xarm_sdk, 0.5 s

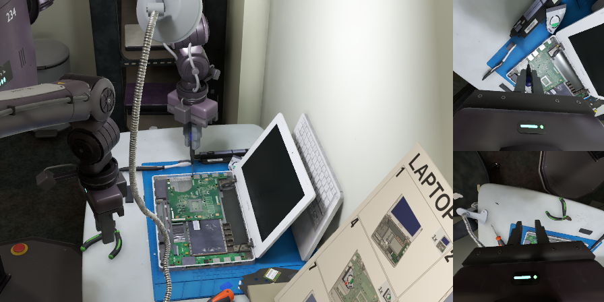R 365 -161 150, 0 0 -100, -64 77 0, 26. L 439 197 117, 1 -1 -100, 91 -42 1, 11. Base. Camera 718 -893 916, -14 79 -59, 98 21 4
right.set_servo_cartesian([365.1, -161.4, 150.0, 180.0, 0.0, -140.0])
right.set_gripper_position(204)
left.set_servo_cartesian([439.3, 197.0, 116.8, 179.3, 0.0, 65.1])
left.set_gripper_position(81)
base.move(0.0, 0.0, 0.0)

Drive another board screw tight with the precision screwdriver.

right.set_servo_cartesian([365.6, -161.2, 150.0, 180.0, 0.0, -140.0])
left.set_servo_cartesian([438.2, 197.7, 123.6, 179.4, 0.0, 64.7])
left.set_gripper_position(0)
base.move(0.1, 0.1, 0.0)
